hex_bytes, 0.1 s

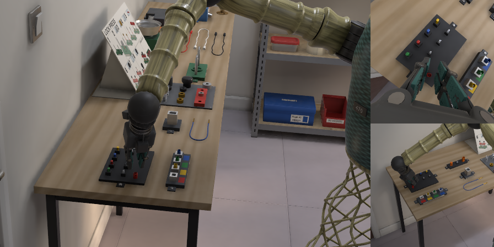R -104 892 1584, -12 90 41, 96 0 29, 22. Base. Camera 962, 2 44 90, 100 -5 0

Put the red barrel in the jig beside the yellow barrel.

7F5800818800800800CDE800800800
